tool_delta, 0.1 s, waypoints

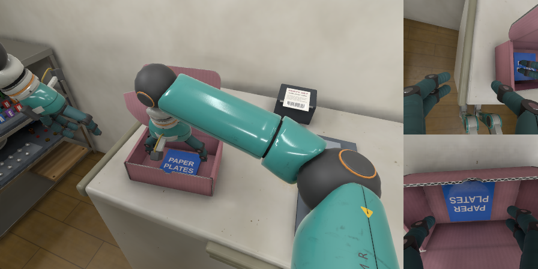R -61 422 394, 5 96 26, -97 -1 23, 117, tips 0 -68 145, 12 66 146, -12 66 147. L -294 370 421, 31 92 23, 93 -23 -30, 66, tips 0 42 146, 12 -41 147, -12 -41 146. Base. Camera 1269, 0 68 74, 100 0 0

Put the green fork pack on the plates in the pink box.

R493484465500500500510t500492500i500508499m500507500 L500500500501500500501t500500500i500500500m500500500 B500500500
